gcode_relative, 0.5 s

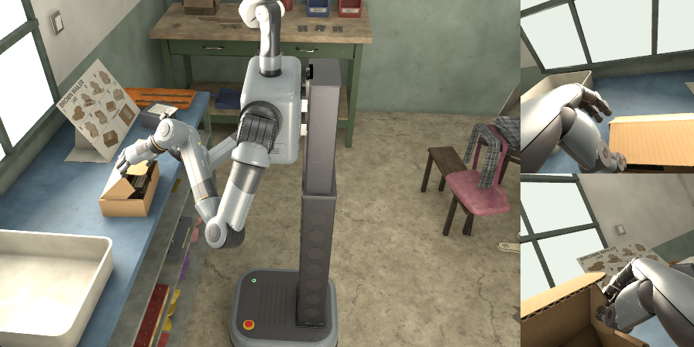R 545 -119 963, 91 31 -27, 40 -81 42, 2, tips 20 37 123, 24 58 127, 6 53 124, -14 59 121. L 491 87 1052, 27 -34 -90, -89 -44 -11, 61, tips 17 -8 123, 27 -85 125, 6 -86 125, -16 -86 121. Base. Camera -42 1313 1981, 8 -79 -61, -100 -8 -2

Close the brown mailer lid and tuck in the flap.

T1 G91 G1 X0.0 Y0.0 Z0.0 A0.0 B0.0 C0.0 S0.0
T2 G91 G1 X25.3 Y-50.5 Z10.2 A-5.9 B8.1 C-16.0 S61.4
